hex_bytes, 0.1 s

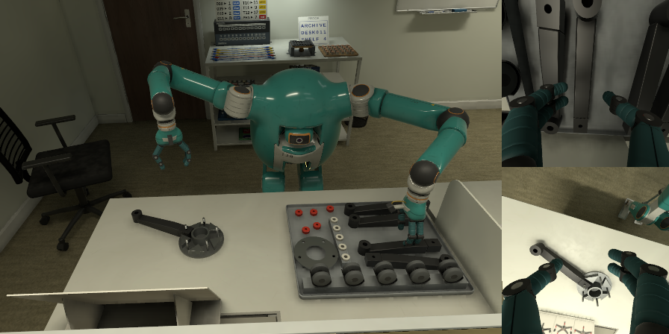R -301 680 1029, 0 100 -1, 94 0 34, 67, tips 0 -43 145, 12 41 147, -12 42 147. L 463 796 766, 0 100 -1, -2 1 100, 51, tips 0 35 146, 12 -34 147, -12 -33 146. Base. Camera 872, -2 56 83, 100 3 0

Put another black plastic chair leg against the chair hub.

80080080080080080077B80080080080080080080080080080180087F80080080096E800800800800800800800800800800800800
